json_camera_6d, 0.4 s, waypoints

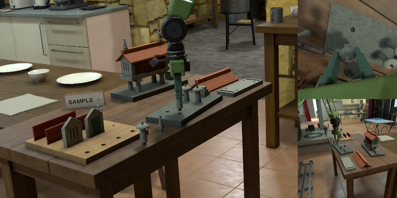R 105 -7 1736, 8 96 28, 0 -28 96, 39. Base. Camera 548, -8 -96 -28
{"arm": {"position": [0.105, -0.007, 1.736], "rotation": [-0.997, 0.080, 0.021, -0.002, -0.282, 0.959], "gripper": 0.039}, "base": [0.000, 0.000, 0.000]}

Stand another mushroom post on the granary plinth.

{"arm": {"position": [0.105, -0.003, 1.737], "rotation": [-0.997, 0.077, 0.021, -0.001, -0.277, 0.961], "gripper": 0.000}, "base": [0.000, 0.000, 0.001]}
